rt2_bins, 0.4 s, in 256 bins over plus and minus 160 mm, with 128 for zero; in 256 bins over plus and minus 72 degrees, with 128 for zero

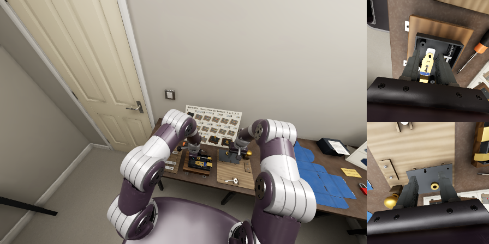R 495 -213 1021, 1 0 -100, -2 100 0, 42. L 429 40 997, 0 -3 -100, 100 4 0, 34. Base. Camera 22 17 1749, 69 16 -70, 22 -98 0

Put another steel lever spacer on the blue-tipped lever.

0 128 128 128 128 128 128 141 119 207 124 125 127 129 182 128 128 128
